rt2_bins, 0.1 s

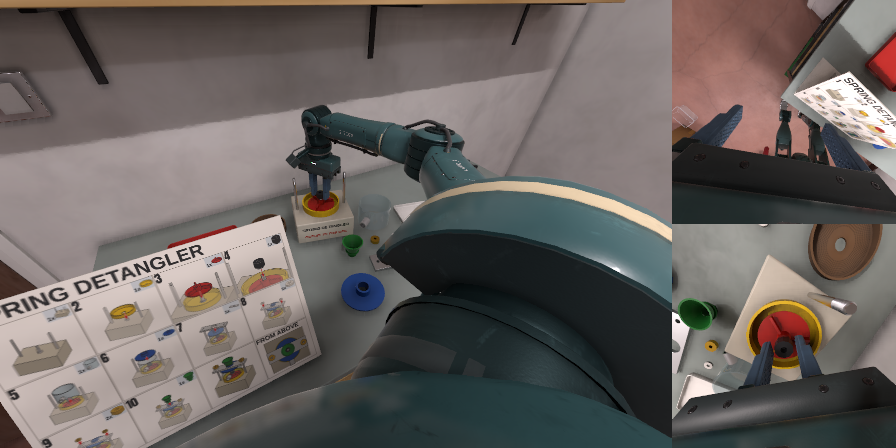R 508 -521 124, 0 1 -100, 99 12 0, 31. L 463 230 390, 0 0 -100, 0 -100 0, 110. Base. Head -51 41. Camera 82 -65 551, 47 -58 -66, -78 -63 0

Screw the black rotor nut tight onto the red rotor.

0 128 128 128 128 128 170 182 128 128 128 128 128 128 0 128 128 128 128 128
